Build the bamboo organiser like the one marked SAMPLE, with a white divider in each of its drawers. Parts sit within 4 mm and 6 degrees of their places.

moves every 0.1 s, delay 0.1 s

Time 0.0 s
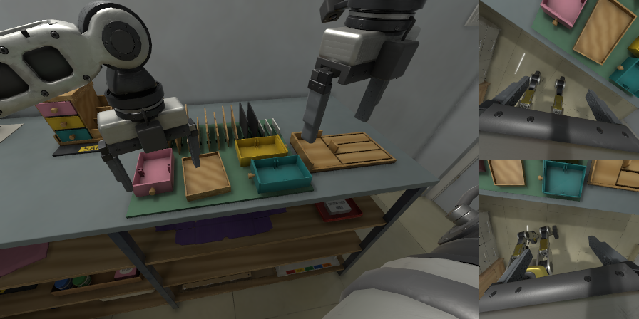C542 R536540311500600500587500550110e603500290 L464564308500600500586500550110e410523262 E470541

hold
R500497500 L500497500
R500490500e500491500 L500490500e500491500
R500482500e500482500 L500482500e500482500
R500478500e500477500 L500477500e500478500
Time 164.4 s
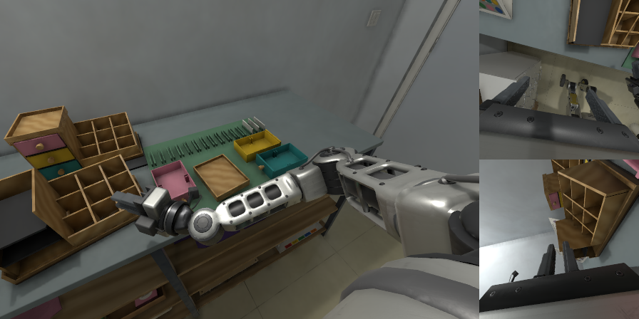C542 R430587312405500530500600500015e551570317 L380548260500600500586500550110e375521198 E470541

B500500425
B500500422
B500500420
L500500501 B500500419
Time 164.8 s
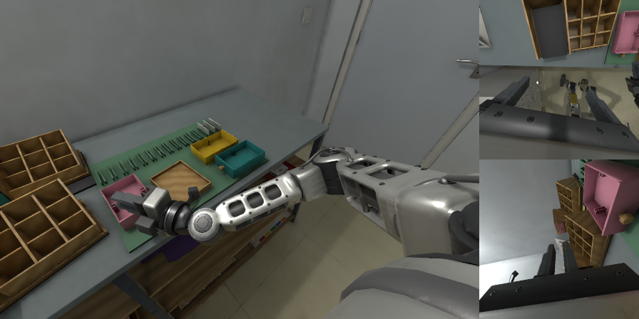C542 R430587312405500530500600500015e549570318 L380548260500600500586500550110e376521194 E470541

B500500418
B500500419
B500500420
B500500422
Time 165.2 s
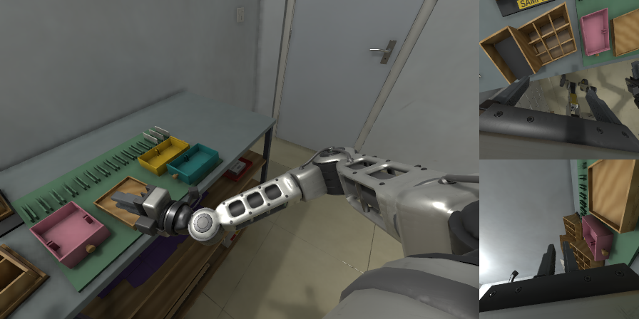C542 R430587312405500530500600500015e552570316 L380548260500600500586500550110e375521198 E470541

B500500424
B500500428
B500500432
L500500499 B500500437
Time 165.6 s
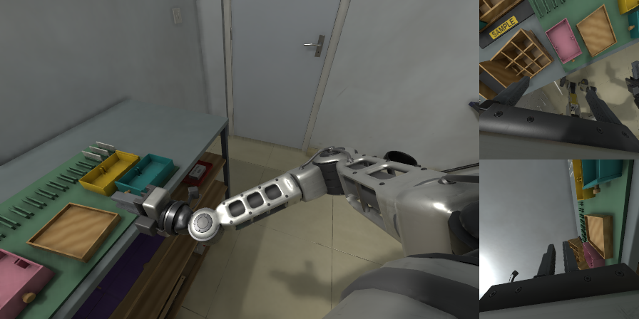C542 R430587312405500530500600500015e551570317 L380548260500600500586500550110e375521198 E470541

B500500442
B500500448
B500500455
B500500462
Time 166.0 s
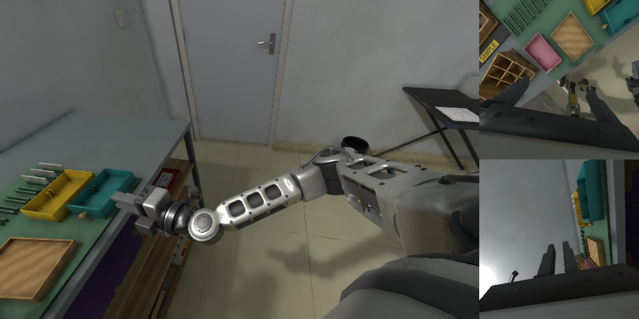C542 R430587312405500530500600500015e550570317 L380548260500600500586500550110e375521196 E470541

L500500499 B500500469
B500500476
R499500499 L499500499 B500500484
L499500499 B500500492
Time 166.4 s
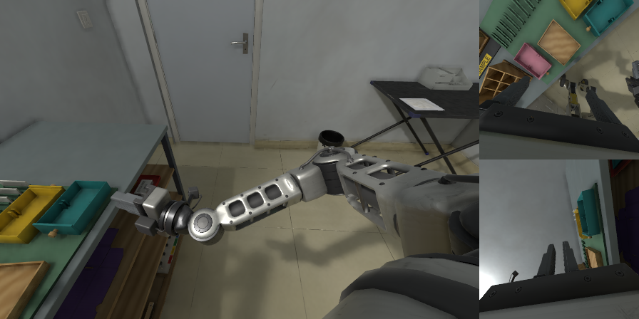C542 R430587312405500530500600500015e549570318 L380548260500600500586500550110e375521194 E470541

B504500498
B514500501
R499500501 B528500501
B540500500
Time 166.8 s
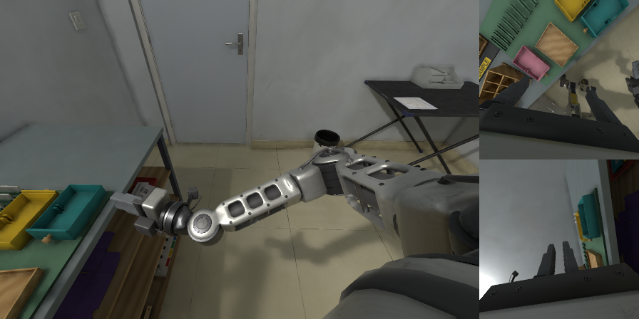C542 R429587312405500530500600500015e548570319 L380547260500600500586500550110e375522194 E470541

B550500499
B557500500
B561500500
B561500500
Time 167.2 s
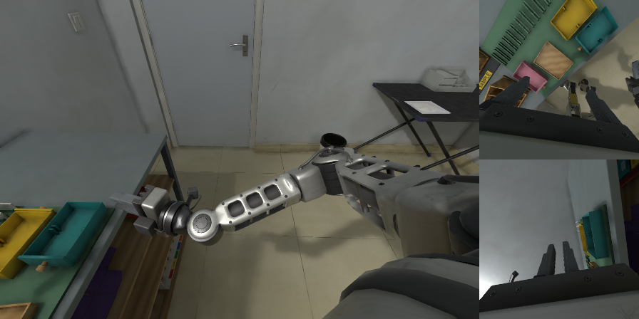C542 R429587312405500530500600500015e548570318 L380548260500600500586500550110e375522194 E470541

B557500500
B550500500
B541500500
B530500500
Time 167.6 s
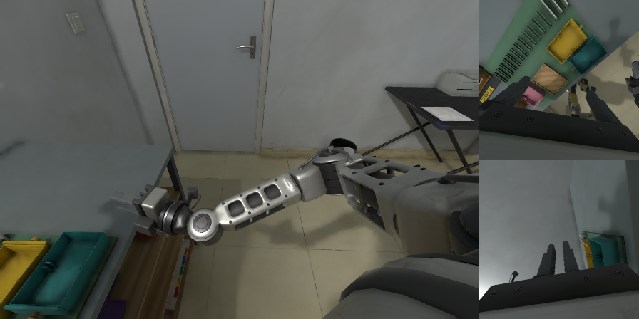C542 R429587312405500530500600500015e548570318 L380548260500600500586500550110e376521193 E470541

B516500500
B504500501
B499500506
B499500514
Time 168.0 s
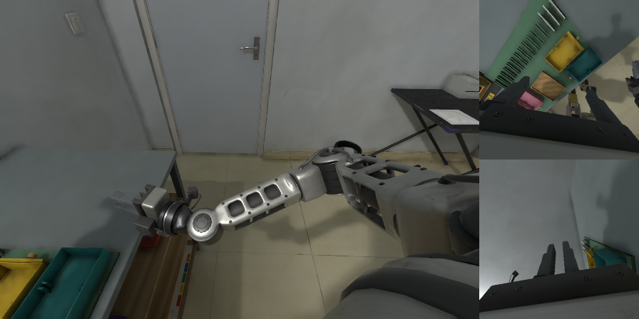C542 R429587312405500530500600500015e548570318 L380548260500600500586500550110e376521193 E470541

B500500523
R499501500 L499500500 B500500531
B500500538
B501500544
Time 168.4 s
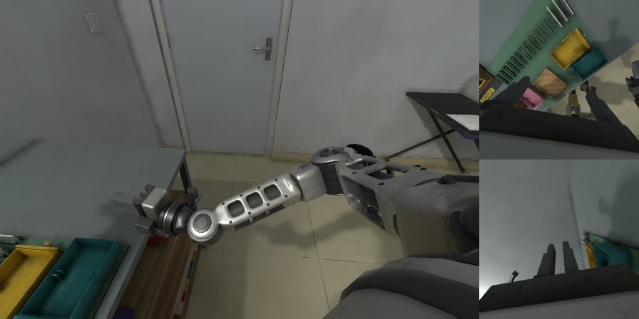C542 R429587312405500530500600500015e546570319 L380548260500600500586500550110e376521192 E470541

L500500499 B501500551
R499500500500499500500 B500500557
B500500562
B500500567
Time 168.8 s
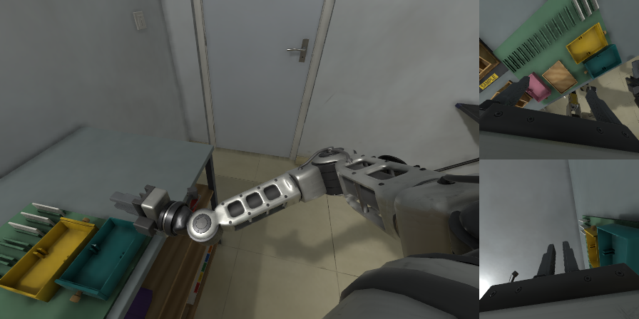C542 R429587312404500529500600500015e545570319 L380547259500600500586500550110e376522190 E470541

R500500500 B500500572
L499500500 B500500575
L499500499 B500500578
B500500580
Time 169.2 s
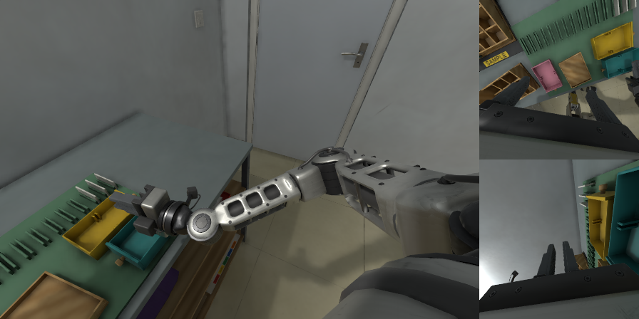C542 R429587312404500529500600500015e545570319 L380547259500600500586500550110e376522189 E470541

B500500581
B500500582
B500500582
B500500580
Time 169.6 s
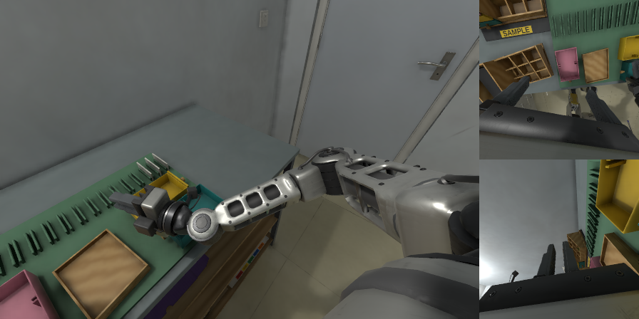C542 R429587312404500529500600500015e545570319 L380547259500600500586500550110e376522189 E470541

B500500578
B500500576
B500500573
B500500569
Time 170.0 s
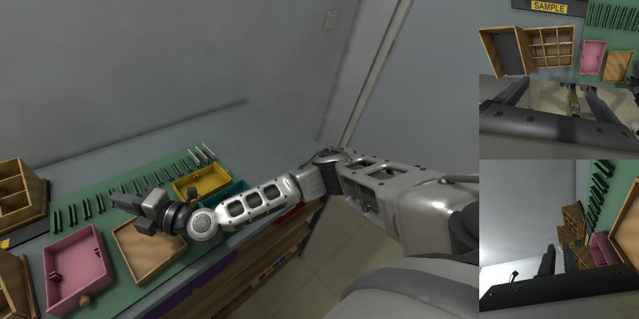C542 R429587312404500529500600500015e548570318 L380547259500600500586500550110e376522193 E470541

B500500564
B500500558
B500500552
L501500501 B500500546
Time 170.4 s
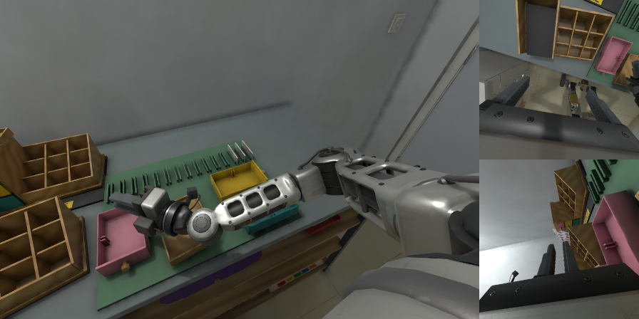C542 R429587312404500529500600500015e546570319 L380547259500600500586500550110e376522191 E470541

B500500539
B500500532
R501500501 B500500524
B500500517
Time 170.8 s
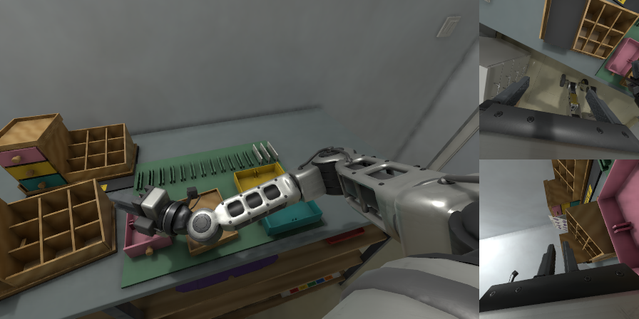C542 R429587312404500529500600500015e547570318 L380547259500600500586500550110e376522193 E470541

R501500501 L500500501 B500500509
R501500500500501500500
hold
hold
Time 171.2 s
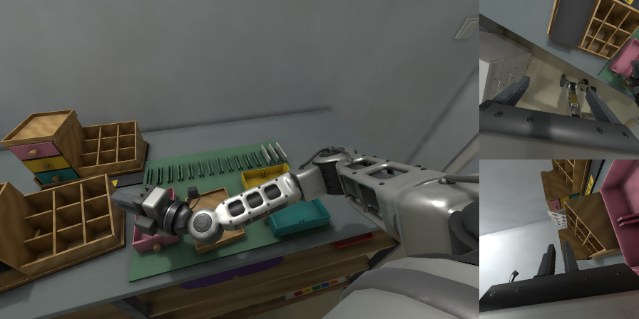C542 R429587312405500530500600500015e548570318 L380547260500600500586500550110e375522194 E470541

hold
R507503509500499498500
R516507520499499496500
R526509531498498494500
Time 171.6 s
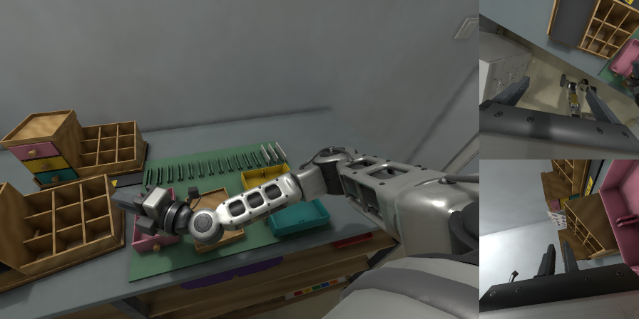C542 R432588315404502529502600500015e552568319 L380548260500600500586500550110e376522194 E470541

R533510539497497492500
R539510544497496490500
R542509545497495488500
R544507546497495486500
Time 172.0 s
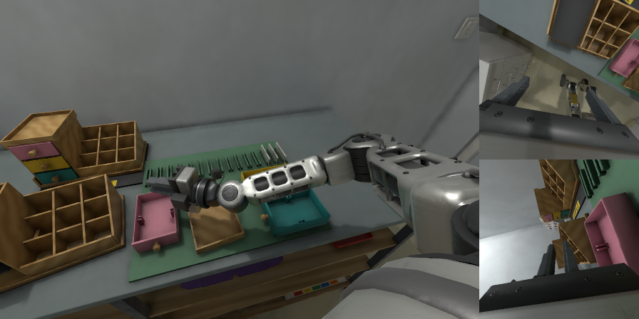C542 R447593332404516524516599496015e569558319 L380548260500600500586500550110e375522194 E470541

R546506544496494484503
R547506543497494483500
R549506541497493482500
R550507540497492480500
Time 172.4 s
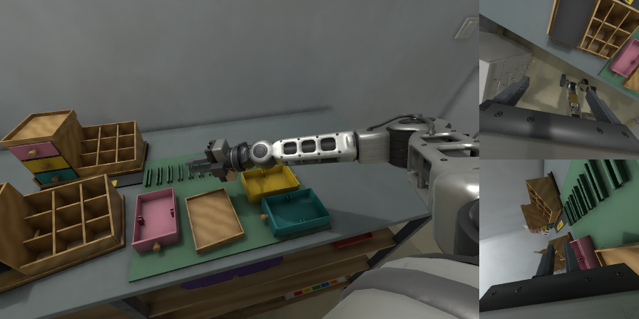C542 R464595350408537516536593494018e579551318 L380548260500600500586500550110e375522194 E470541

R551508539497492479500
R553510537498492477500
R554511537499491475500
R555512536499490472500
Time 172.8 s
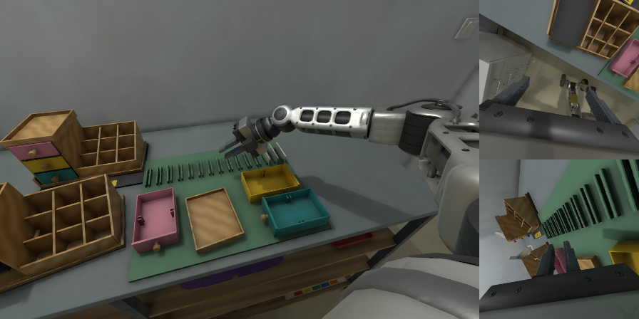C542 R490599369426567503567574498018e580543319 L380547260500600500586500550110e375522194 E470541

R554513534500489470500e471487516
R548512529502489469500e468486515
R541509524504489470500e468488513
R530506517504490472500
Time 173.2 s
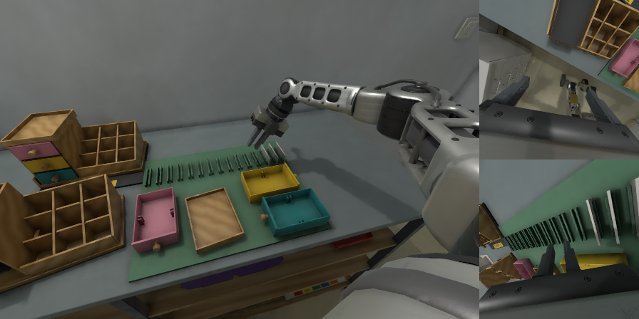C542 R510603382457590495590543509018e570539324 L380547260500600500586500550110e375521194 E470541

R520504511504491476500
R512504506504493480500
R507505503504494484500
R504504501503496491500
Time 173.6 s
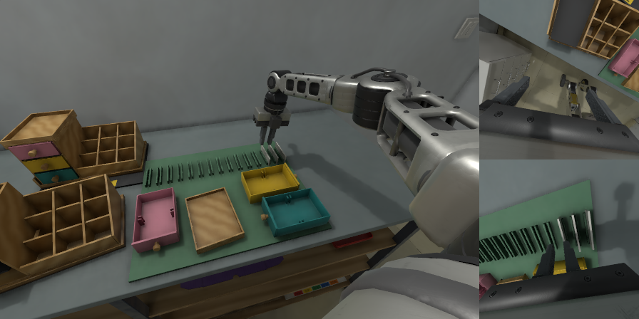C542 R521605388495600498597506524018e558536328 L380547260500600500586500550110e376522194 E470541

R501501501501499497500
R500500500
hold
hold
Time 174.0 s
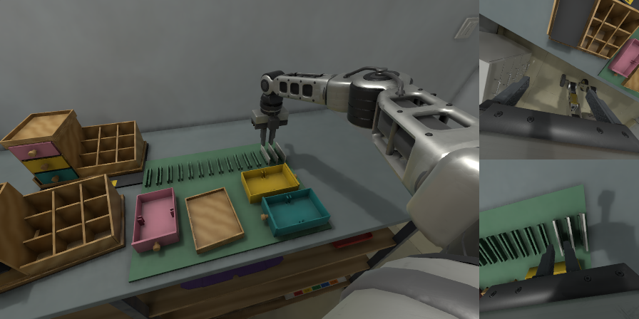C542 R522605388500600500597500526018e558536328 L380547260500600500586500550110e375522194 E470541

hold
hold
R499508500
R499517500500500501500
R499521500
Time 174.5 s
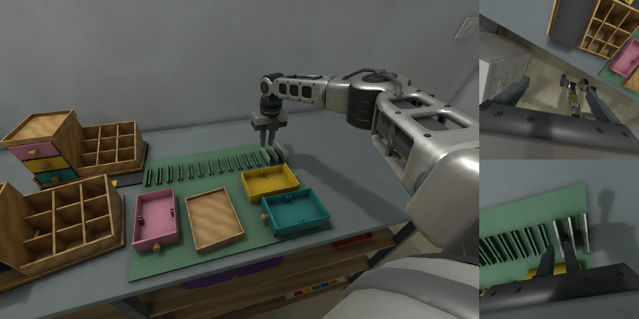C542 R522608388500600500597500526018e557536328 L380547260500600500586500550110e375522194 E470541

R500522500
R500519500
R499515500
R499509500
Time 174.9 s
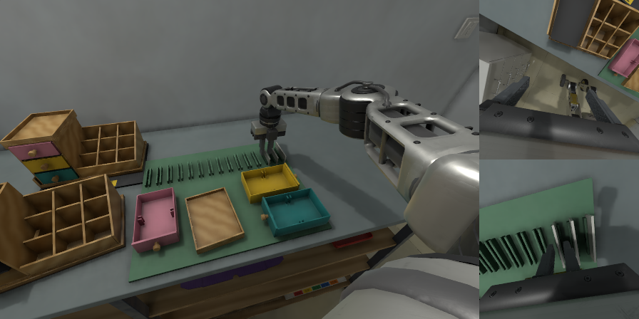C542 R521617388499600500597501526018e555542327 L380547260500600500586500550110e375521194 E470541

hold
hold
R501500500500500500481
hold
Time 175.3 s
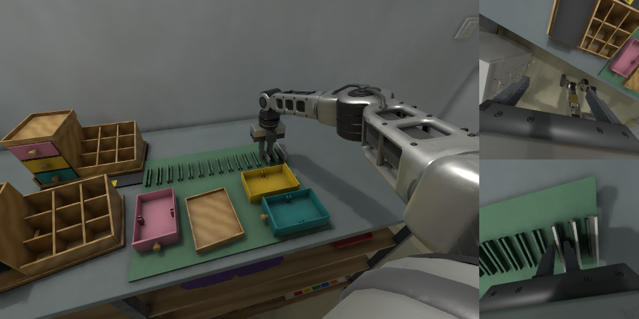C542 R521618388499600500597501526018e554543327 L380547260500600500586500550110e375522194 E470541

hold
hold
R500498499
R500491499
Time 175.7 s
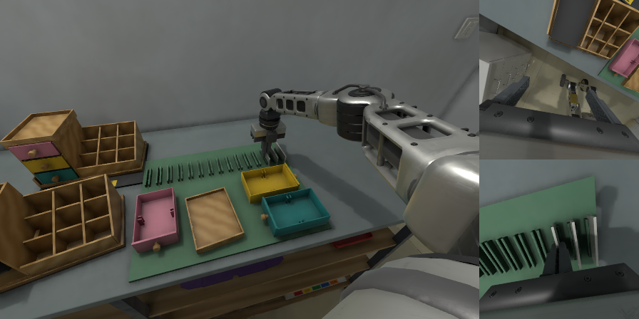C542 R522618388499600500597501526003e555542327 L380547260500600500586500550110e375522194 E470541

R500483500
R499475500e506485501
R500470500e505481502
R501474500e505486501
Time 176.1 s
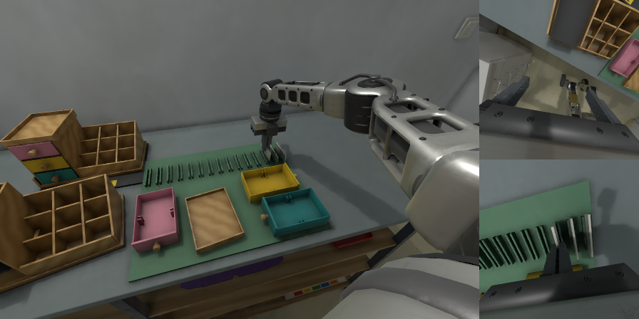C542 R522608388499600500597501526003e558537328 L380548260500600500586500550110e376522194 E470541

R500482500
R500492500
R500497501
R500500500
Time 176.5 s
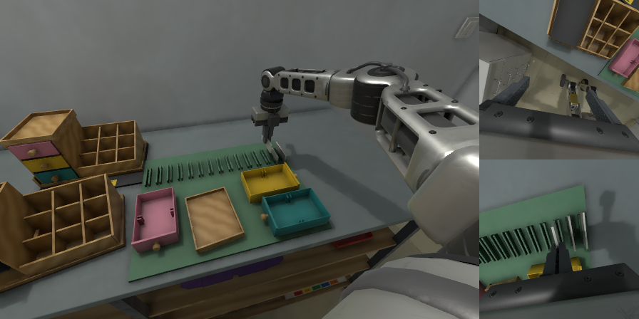C542 R522603388499600500597501526003e559534328 L380547260500600500586500550110e376521194 E470541

hold
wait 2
R506496491
R512492481
R516487469
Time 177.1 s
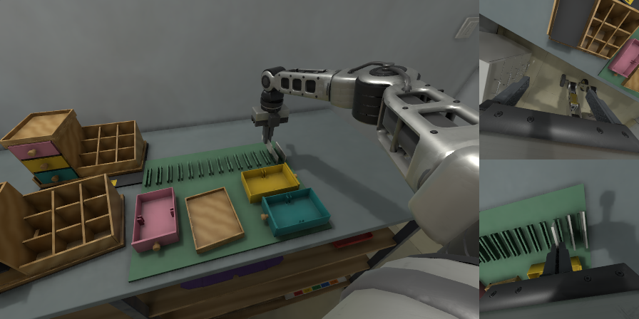C542 R522602387499600500597501526003e561533327 L380547260500600500586500550110e376521194 E470541

R516483459
R514482450
R512484446
R510489443e536494476
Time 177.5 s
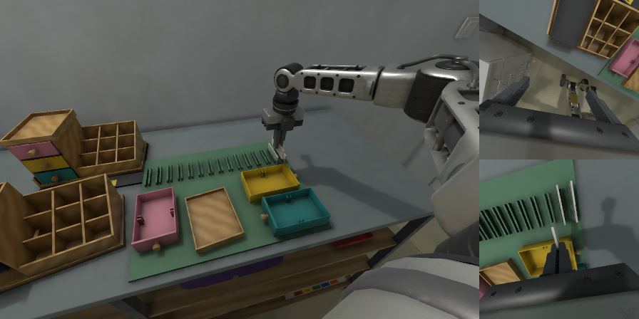C542 R529596370499600501597501526003e581529320 L380547260500600500586500550110e375521194 E470541

R508494442499500499500
R508501442
R508508444
R508513452
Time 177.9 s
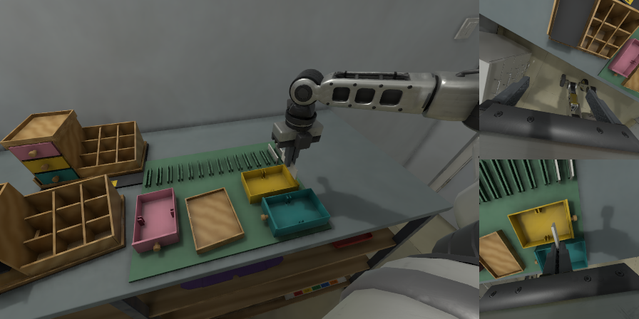C542 R534594342500600501597500526003e598530307 L380548260500600500586500550110e375522194 E470541

R506516462
R504517475
R502516486
R501516493
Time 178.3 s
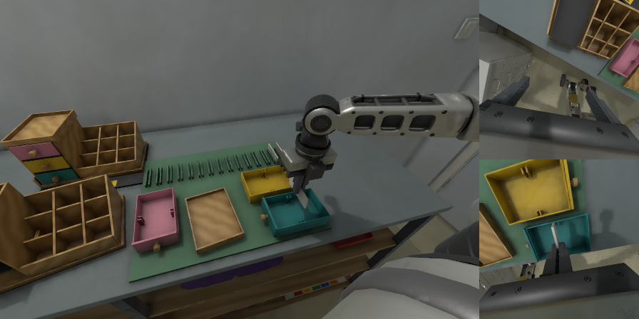C542 R536600327500600500597500526003e603532302 L380548260500600500586500550110e375522194 E470541

R501514498
R500508500
hold
hold
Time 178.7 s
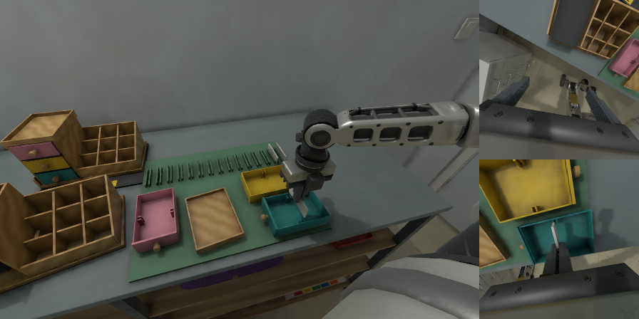C542 R537605326500600500597500526003e602532303 L380548260500600500586500550110e375522194 E470541

hold
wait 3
R500504500
R501507500
R501509500500501500500
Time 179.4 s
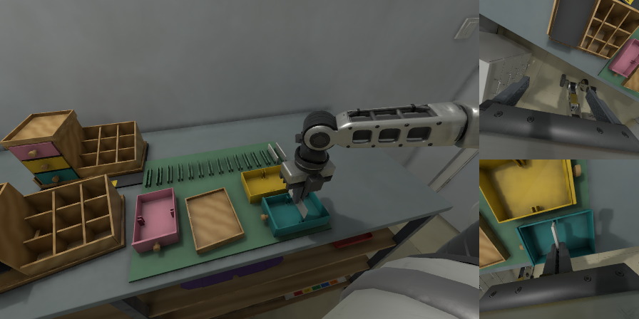C542 R537606326500600500597500526003e602532303 L380548260500600500586500550110e375522194 E470541

R501510500
R500513500
R500517500
R500519500
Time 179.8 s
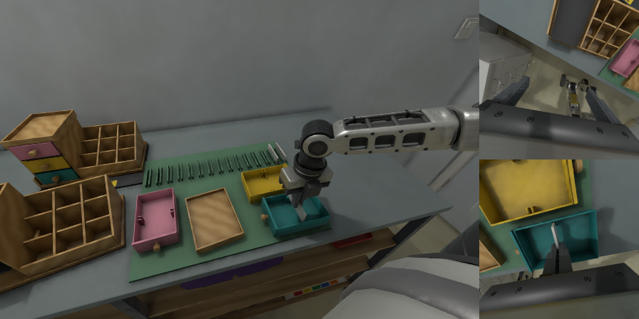C542 R537613326500600500597500525003e601534304 L380548260500600500586500550110e375522194 E470541

R500518500
R500511500
hold
hold
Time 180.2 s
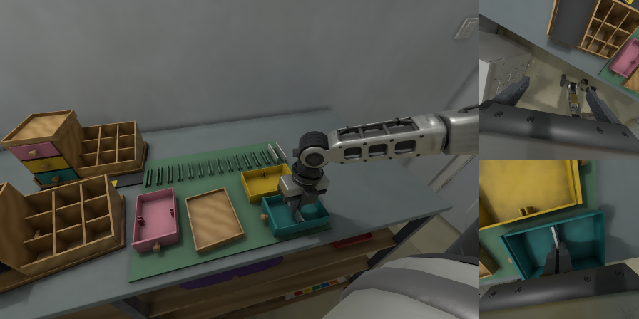C542 R537617326500600500597500525003e600535305 L380548260500600500586500550110e375522194 E470541

hold
hold
R500501500500500500513
hold
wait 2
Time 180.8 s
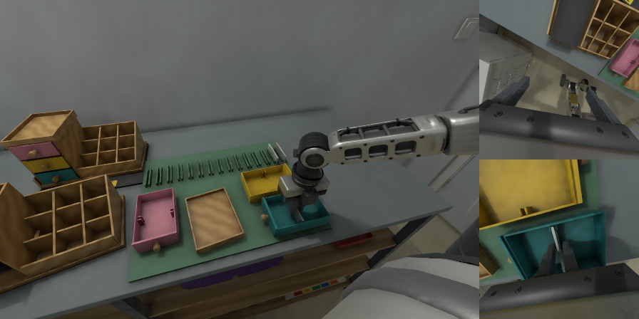C542 R537618326500600500597500525016e600535305 L380548260500600500586500550110e375522194 E470541

R500495500
R500487500
R500480500
R500477500
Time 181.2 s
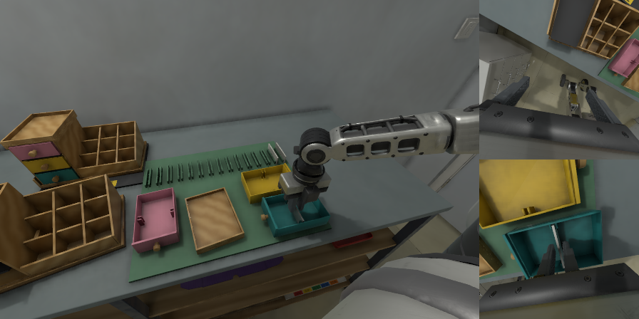C542 R537614326500600500597500525016e601534304 L380548260500600500586500550110e375522194 E470541

R500478500
R500483500
R500490500
hold
